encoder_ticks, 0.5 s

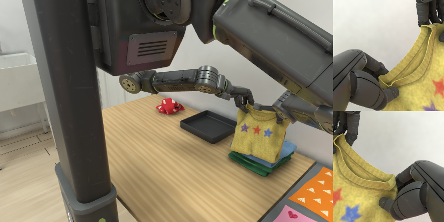R joints 17 65 -54 116 0 -22 64, 463 -206 961, 31 23 -92, 85 37 38, 0, tips 15 39 102, 15 54 106, 4 49 105, -11 45 103, -23 46 92. L joints 20 11 -65 105 -24 -65 62, 452 -87 961, 35 -17 -92, -90 20 -38, 0, tips 15 -37 102, 19 -51 106, 4 -49 105, -11 -42 102, -24 -45 92. Torso joints 871. Base. Camera -219 -546 1311, 52 74 -42, 81 -58 -1
2241,2788,1431,3368,2053,1798,2781,0,15,39,102,15,54,106,4,49,105,-11,45,103,-23,46,92,2278,2169,1311,3237,1774,1305,2753,0,15,-37,102,19,-51,106,4,-49,105,-11,-42,102,-24,-45,92,871,0,0,2048

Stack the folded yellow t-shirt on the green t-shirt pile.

2382,2729,1307,3258,2188,1799,2680,0,16,59,90,16,34,99,3,42,102,-11,44,102,-23,46,92,2325,2159,1325,3134,1865,1353,2743,0,16,-56,92,16,-34,100,4,-41,102,-11,-42,102,-23,-45,92,871,0,0,2048
